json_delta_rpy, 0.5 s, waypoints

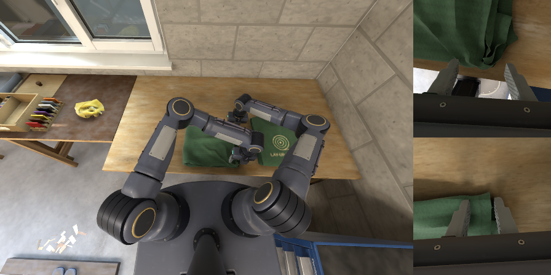R 545 -196 784, 1 5 -100, -7 -100 -5, 33. L 306 -176 824, 1 14 -99, -7 -99 -14, 64. Base. Head -2 61. Camera 39 -5 1575, 48 -2 -88, -4 -100 0

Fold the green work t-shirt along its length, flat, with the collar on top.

{"right": {"position": {"x": -0.2, "y": 0.3, "z": -0.1}, "grip": 0.24}, "left": {"position": {"x": 0.0, "y": 0.3, "z": 0.1}}, "head": {"pan": -0.1, "tilt": 0.0}}
